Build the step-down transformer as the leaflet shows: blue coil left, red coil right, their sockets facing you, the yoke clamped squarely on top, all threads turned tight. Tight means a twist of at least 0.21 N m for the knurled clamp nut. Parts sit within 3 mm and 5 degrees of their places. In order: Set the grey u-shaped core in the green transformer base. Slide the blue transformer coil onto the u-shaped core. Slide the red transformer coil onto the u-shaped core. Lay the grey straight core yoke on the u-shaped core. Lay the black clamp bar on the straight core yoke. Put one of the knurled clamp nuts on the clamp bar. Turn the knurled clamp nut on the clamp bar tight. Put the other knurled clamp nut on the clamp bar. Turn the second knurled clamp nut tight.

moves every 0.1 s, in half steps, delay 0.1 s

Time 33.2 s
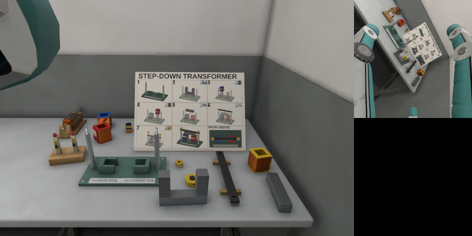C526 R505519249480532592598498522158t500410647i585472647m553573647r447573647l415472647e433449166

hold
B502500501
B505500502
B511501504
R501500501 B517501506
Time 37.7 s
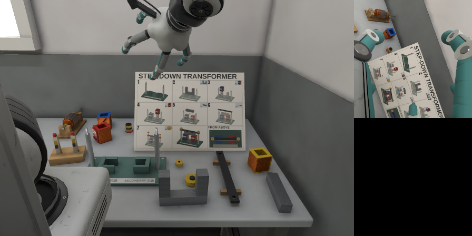C526 R490523403462552576589500545141t500421647i574476647m546563647r454563647l426476647e439449301

R546528493463530472500t500505500i490504500m494491500r506491500l510504500
R543526493466532472500t500505500i490504500m494491500r506491500l510504500
R543528493469534472500t500506500i490504500m493491500r507491500l510504500
R543528493469534472500t500508500i489503500m493491500r507491500l511503500
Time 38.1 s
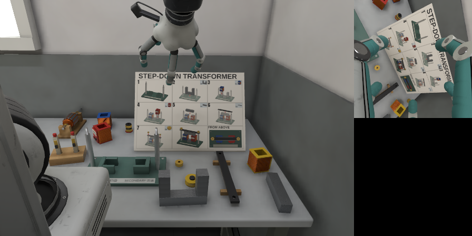C526 R500530401490576565596490526119t500429647i562480647m539553647r461553647l438480647e435449297

R540530493473536473500t500508500i489503500m493491500r507491500l511503500
R540534493480538475500t500509500i496501500m497496500r503496500l504501500
R540544485487540482500t500509500i496501500m497496500r503496500l504501500
R539554475492544491500t500509500i497501500l503501500
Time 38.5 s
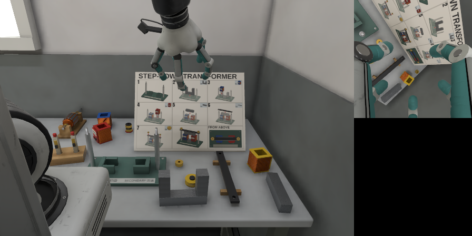C526 R510538399521585548597475502097t500439647i552483647m532544647r468544647l448483647e436450295

R529568457500548503500t500500499i496502499m497496499r503496499l504502499
R514580438507550513500t500510498i482506496m489485496r511485496l518506496
R497580429502550523500t500503500i499500500m500500499r500500499l501500500
R485570430493548531500m502503501r498503501
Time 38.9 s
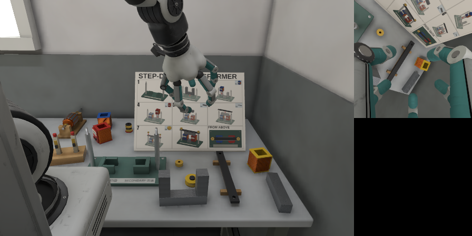C526 R515553389533586539592480468077t500448646i542486645m526535645r474535645l458486645e438449296

R479566433484546536500
R477562437479542539500
R479566438474540537500
R483570440473538533500i501500500l499500500
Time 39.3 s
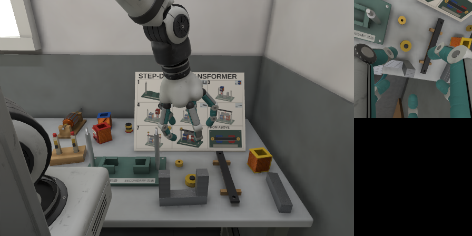C526 R510567374518597519580497439087t500448647i549484647m530541647r470541647l451484647e441449300

R492570447476532527500
R500568456482524522500
R504558469488514514500
R504542483
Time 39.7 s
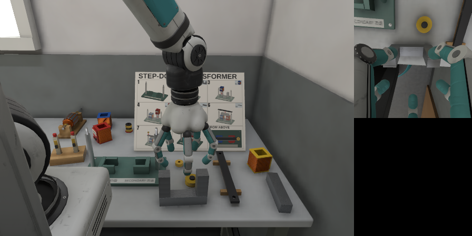C526 R508583362501600501565500424087t500448647i549484647m530541647r470541647l451484647e452449312

R502522493
R500508497
hold
hold
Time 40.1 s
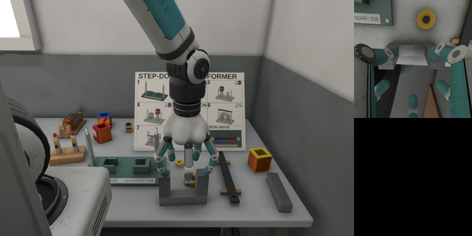C526 R509587361500600500564500423087t500448647i549484647m530541647r470541647l451484647e457450315

R499512501
R496528501
R496546501
R499558501
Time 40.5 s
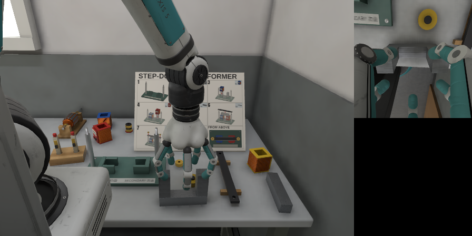C526 R508592361500600500564500423087t500448647i549484647m530541647r470541647l451484647e459450317

R500568500
R500568500501498499500
R499558499
R499546499
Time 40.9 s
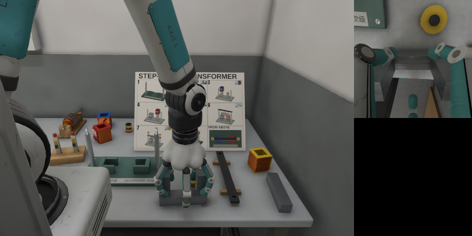C526 R508606361500600500565500424087t500448647i549484647m530541647r470541647l451484647e469455327

R500532500
R500522500
R500512500
hold
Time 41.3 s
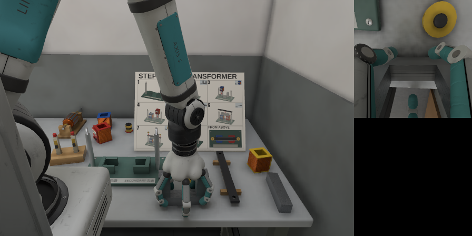C526 R508613362500600500565500424087t500448647i549484647m530541647r470541647l451484647e475458332

R500498497
hold
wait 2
Rt500504500i497501500m498497500r502497500l503501500
Rt500505500i495502500m497496500r503496500l505502500
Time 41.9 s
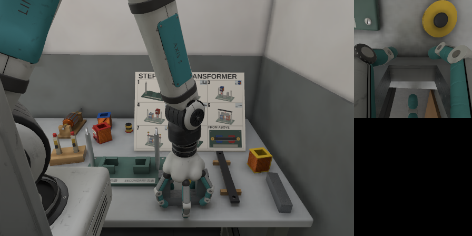C526 R508613361500600500565500424087t500448647i549484647m530541647r470541647l451484647e475458332

Rt500505500m497496500r503496500
Rt500505500i495502500m497496500r503496500l505502500
Rt500506500i495501500m497495500r503496500l505501500
Rt500506500i495501500m497495500r503495500l505501500
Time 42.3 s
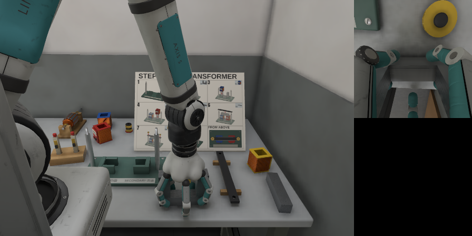C526 R508613361500600500565500424077t500453647i544486647m527537647r473537647l455486647e475458332

Rt500506500i495501500m497495500r503495500l505501500
Rt500503500i495502500m496496500r503495500l505502500
Rt500500499i495502500m496496500r504496500l505502500
Ri499500500m496496500r504496500l505502500
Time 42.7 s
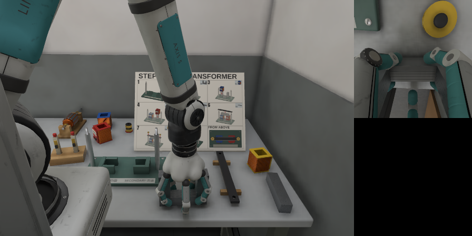C526 R508613362501600500565500424063t500459647i539487647m523531647r477531647l462488647e475458332

Rm497495500r504496500l505502500
Rm497495500r503495500l505502500
Rm497495500r503495500l505502500
Rt500499501m497495500r503495500l505502500
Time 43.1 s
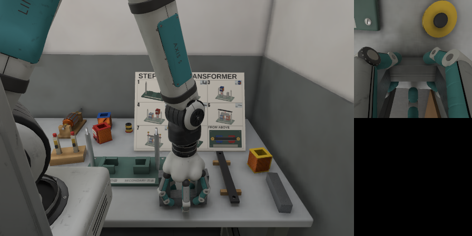C526 R508613361501600500565500424056t500458646i539486647m519527647r481526647l468490647e475458332

Rm497495500r503495500l505501500
Rm496494499r504495499l506501499
Rm496494499r504495499l506501499
Rm497494499r503496499
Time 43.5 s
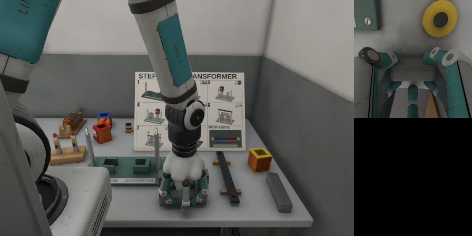C526 R508613361500600500565500424049t500457647i539486647m516523647r484521647l472492647e475458332

Rt500501499m497494499r503496500l505501500
Rm497494499l505501500
Rm497494500r502497501l505501500
Rm498494499r503496500l506501499
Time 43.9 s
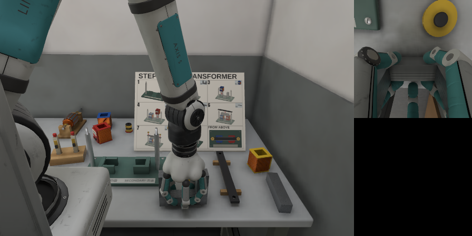C526 R508613361500600500565500424042t500457647i539486647m512520647r488517646l476493647e475458332

Rm498493499r503496500l507501499
Rm497492498r503495499l507501499
Rm497492499r503496500l507500499
Rm497492499r503496500l507500499
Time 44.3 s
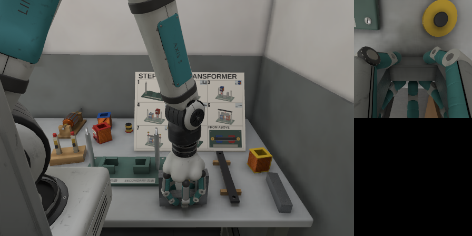C526 R508613361501600500565500424036t500457646i540486647m509517648r491513647l479495647e475458332

Rm497492498r503496500l508500499
Rt500500501m497491498r503496500l508500499
Rm497490498r504495499l508500498
Rm497490499r505494502l509500498
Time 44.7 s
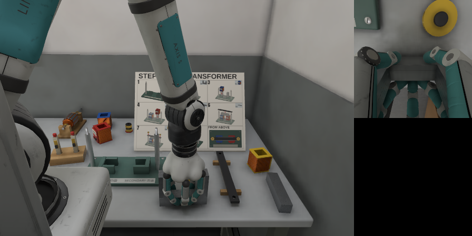C526 R508613361500600500565500424030t500456647i540486647m506514649r494508647l483497648e475458332

Rt500501499m496489499l509500498
Ri499502499m496489499l510500498
Rr503497497l511501499
Rt500501500l512501500
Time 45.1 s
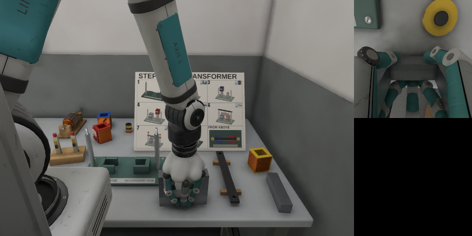C526 R508613361500600500565500424027t500456647i541485647m505512652r495505651l485498650e475458332

Rt500513497i482507494m486476485r514482488l522504486
Rt500525491i466512485m477463468r524469472l537509468
Rt500534484i456516474m471456451r529461456l545512451
Rt500534484i458518475m472458452r528463458l543512455
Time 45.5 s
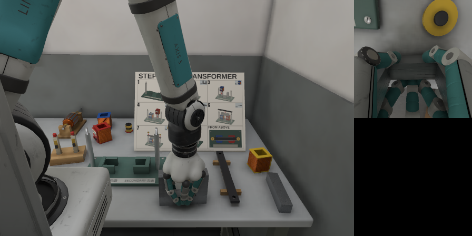C526 R508613361500600500565500424022t500456647i538483646m504508651r497502649l488497650e475458332

Ri461522476m472460453l542512457
Ri463524477
Rt500533485
hold
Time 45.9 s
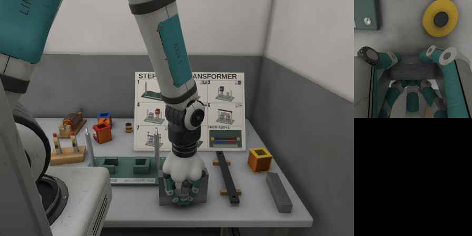C526 R508613361500600500564500423021t500457646i535481646m504508651r497502649l489498649e476459332

R500492500
R500484500i464525477m472459454r527463458
R500470500
R500450500i461520476r528463457
R500442500
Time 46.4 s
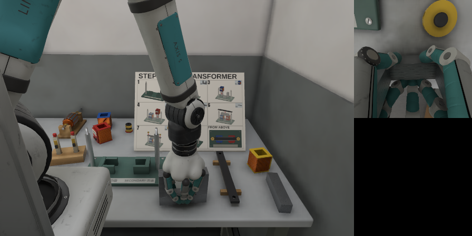C526 R508612361500600499565499424021t500458646i535481646m504508651r497502649l489498649e474458331

R499436499
R499450499
Ri463524476l541511458
hold
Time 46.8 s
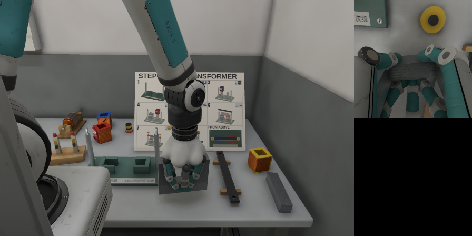C526 R508602361501600500565499424020t500458646i534478645m505508651r498502649l490498648e467453325

Ri463523477
hold
R496478501
R488464505
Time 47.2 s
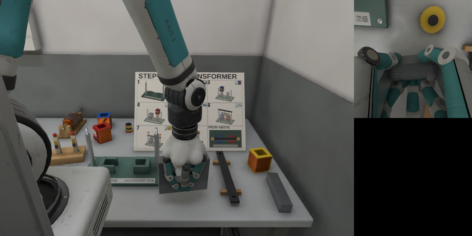C526 R508602361500600499565499424020t500458646i534478645m505508651r498502649l490498648e467454325

R478448512503502500500
R468432518
R461418525503502500500
R456414526503504500500
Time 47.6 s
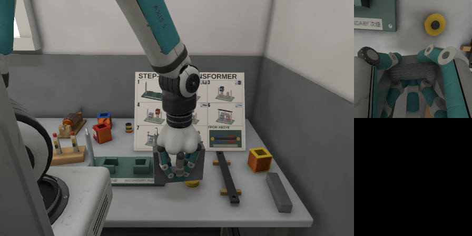C526 R504594364500600499564499423020t500458646i534478645m505508651r498502649l490498648e459451319

R454414526501504501500
R452414528501504501500
R450414532503504500500
R449418533503504500500
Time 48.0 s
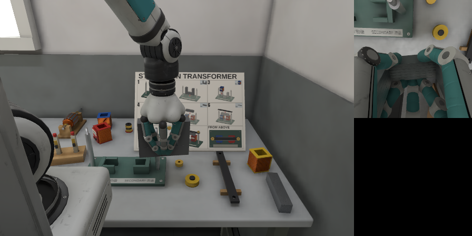C526 R495579369501600499562499422020t500458646i534478645m505508651r498502649l490498648e447449308

R446424536501504501500
R442430540501506501500
R436442543503506500500
R430462545503504500500
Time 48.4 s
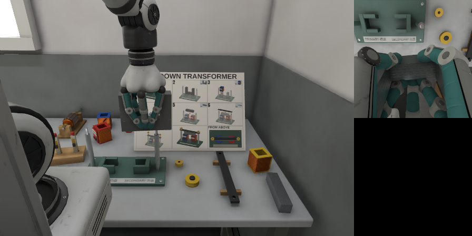C526 R483564377501600499560498420020t500458646i534478645m505508651r498502649l490498648e443449300

R432494544501504501500
R442530540504504502500
R456560529504504502500
R471574519501504501500
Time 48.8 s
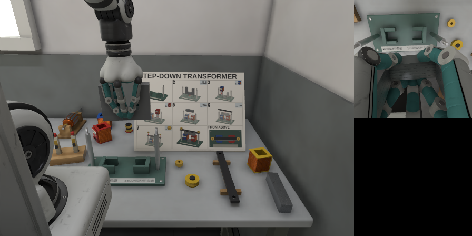C526 R468562387502600498557498418020t500458646i534478645m505508651r498502649l490498648e445449304

R483580511501504501500
R490582507504504502500
R493580501
R496574501503502500500
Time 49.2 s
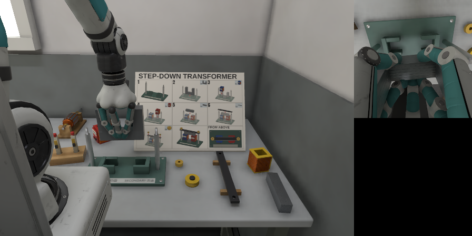C526 R462580391502600498555497416020t500458646i534478645m505507651r498502649l490498648e448450320

R497562500
R500544500
R502522496
R502502496
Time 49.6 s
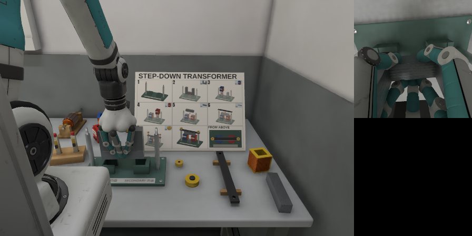C526 R461599392501600498554497416020t500458646i534478645m505507651r498502649l490498648e450454334

hold
hold
R503492500503504500500
R503498500504508499500
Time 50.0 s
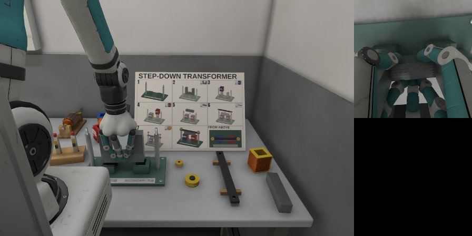C526 R461601391501600498554498416020t500458646i534478645m505507651r498502649l490498648e450454336

R503504500
R500504497
R500498497
hold
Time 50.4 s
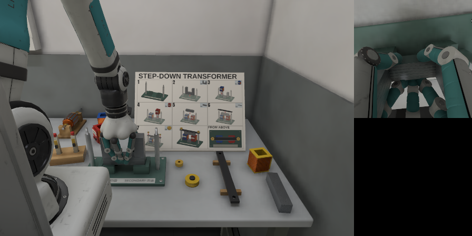C526 R461604391502600499551498414020t500459646i534478645m505507651r498502649l490498648e451455338

hold
R501498499501500501500
R501510499
R501512499501500501500
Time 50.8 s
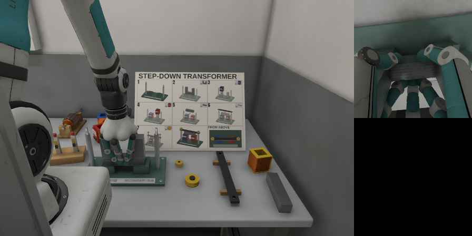C526 R461605391502600499551498414020t500459646i533478645m505507651r498502649l490498648e451456339

R501506499
R501502499
R500500497
R500496497
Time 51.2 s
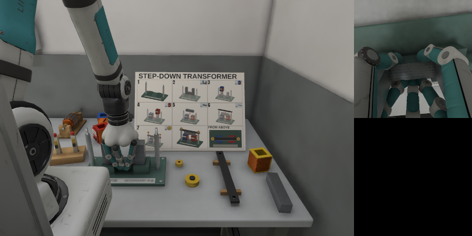C526 R462610391501600498551498414020t500459646i533477645m505507651r498502649l490498648e452458344

hold
hold
hold
R500504497t500516494i480512491m483476481r516478482l524506482
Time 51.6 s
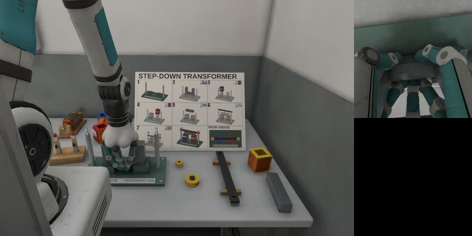C526 R462610391501600499550499414020t500459645i531476645m505507651r498502649l490499648e452458344

Rt500501500i500500501m499500500r499500500l501500500
Rt500499500i501501501m500500499r499500500l499500500
Ri502501500m500500497r499501498
Rt500499500m499498496r498501498l500499499
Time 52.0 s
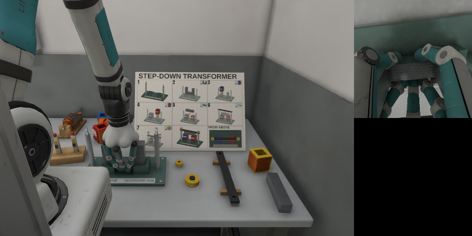C526 R462610392501600499550499414025t500457646i531474645m508512652r498505650l488499649e453458344

Rt500499500i502501500m499499497r498501497l499499499
Rt500498500i503501500m500499497l499498499
Rl498497500
Rt500497500i504502501m501499498r499500500l498497500
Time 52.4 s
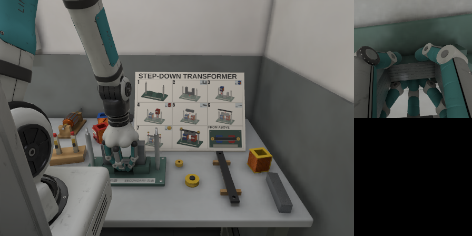C526 R462610392501600499550499414026t500457646i533474645m507511649r497506646l488500648e452458344

Rl498497500
R497496497l497496500
R497480497i504503501m501498500l497496501
R497458497m500498500
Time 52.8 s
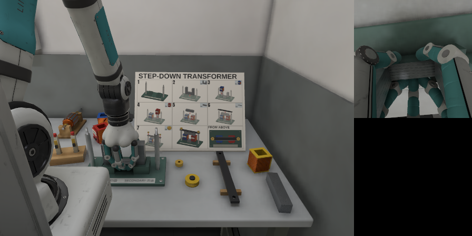C526 R462609392501600499550499414028t500456645i535475645m509512649r497505646l485498648e452458344

R500434497t500498500l501498500
R502422496t500501500i498500500m499499500l502499500
R502420496t500503500i496499499l503500500
R501430499t500504500i496499499l502501500
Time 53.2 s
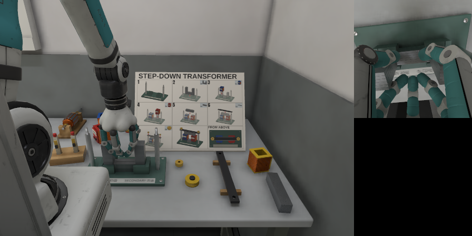C526 R462597391501600500551499414028t500454646i537477646m509511649r496505646l484496648e450453332

R501446499i497503500m499500499r499502500
R501468499i500507501m500501498r497505500l498500498
R501486499t500501501i501509501m501503498r495507500l496498498
Rt500501501i500508501m503505498r494509501l493497499
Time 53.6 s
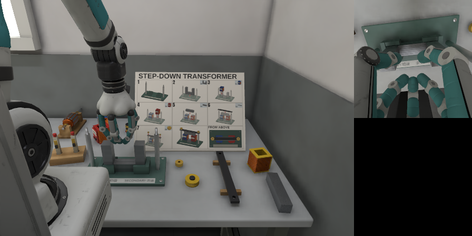C526 R462585391501600500551499414028t500458646i533481646m509511648r495507646l485496647e448450321

Rt500502501i499506501m505508499r493510501l491496500
Rt500502500i498504501m506509500r492510501l490496500
Rt500502500i498503500m507510500r492510500l490497500
Rt500503500i497502500m506508500r493509500
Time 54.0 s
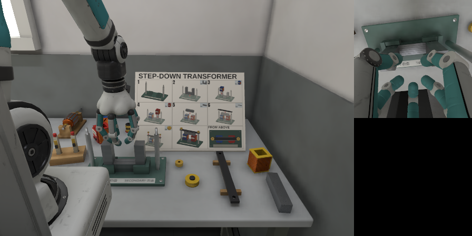C526 R462585391501600499551499414042t500460646i533488647m514519647r487518647l476492647e448450321

Rt500503500
Rt500503500l498499500
Rt500503500
Rt500503500
Rt500503500
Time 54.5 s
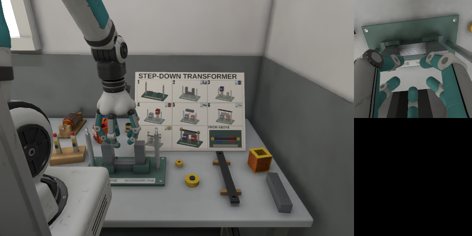C526 R462585391501600499551499414050t500464646i530490647m519526646r481526647l470490647e448450321

R501496499t500498500i504499500m502503500r498503500l496499500
R501482501503496500500t500494500i507498500m504506500r496506500l493498500
R498468507507494499500t500491500i510497500m506508500r494508500l490497500
R491454519514488498500t500490500i511497500m506509500r493509500l489497500
R481444536521482497500t500489500i511497500m507509500r493510500l489496500
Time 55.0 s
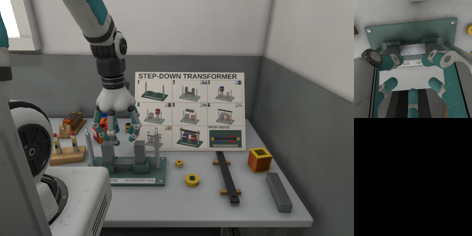C526 R461582392501600502553501415061t500460646i536488647m523531646r478531647l464488647e447449318

R472444558533476494500t500493500m505507500l492497500
R464450576540472493500
R458460587544466492500i502499500
R456470594544462489500
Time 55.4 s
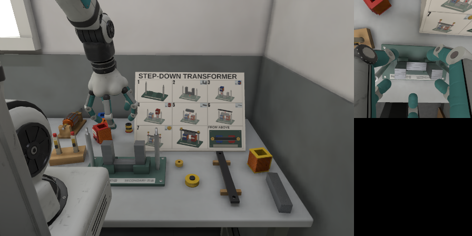C526 R455570405503597524567516427082t500450646i546485647m529539647r471540647l454485647e445449309

R453482600537460487500
R451490607528458486500
R451498610515456484500
R451506610505456482500
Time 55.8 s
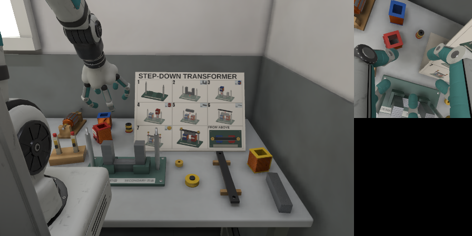C526 R445565428501587550586525456083t500450646i547485647m529540646r471540647l453484647e445449316

R451516610489458483500
R451526607477460483500
R459534597468464486500
R465538583464468487500
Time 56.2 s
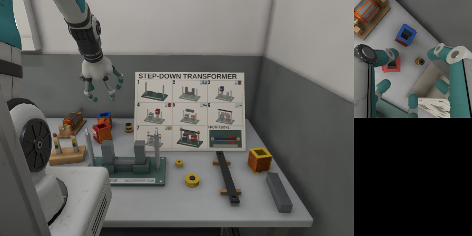C526 R434569452497590543598510485083t500450646i547485647m529540646r471540647l453484647e442456340

R472544570464472490500
R475550558466474493500
R478556553471478494500
R483564540475482496500
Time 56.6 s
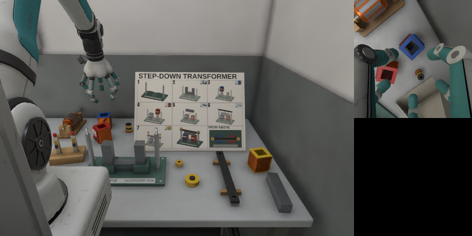C526 R427577466498598519600501504083t500450646i547485647m529540646r471540647l453484647e438473366

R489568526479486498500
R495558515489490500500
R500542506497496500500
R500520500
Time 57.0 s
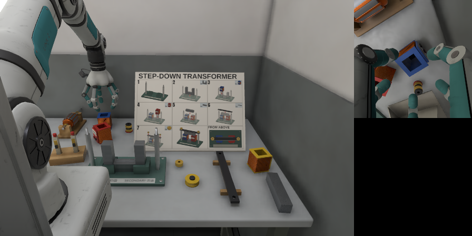C526 R424593474500600499598500517083t500450646i547485647m529540646r471540647l453484647e436491380

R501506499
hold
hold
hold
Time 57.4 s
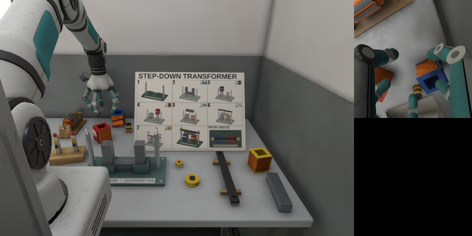C526 R423596474500600499598500517083t500450646i547485647m529540646r471540647l453484647e436493381

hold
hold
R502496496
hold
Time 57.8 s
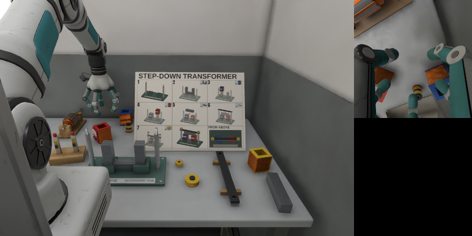C526 R424596474500600500598500517083t500450646i547485647m529540646r471540647l453484647e436493381

hold
hold
R506484500503500500500t500501500m500499500r500499500l501500500
R510470502507502499500
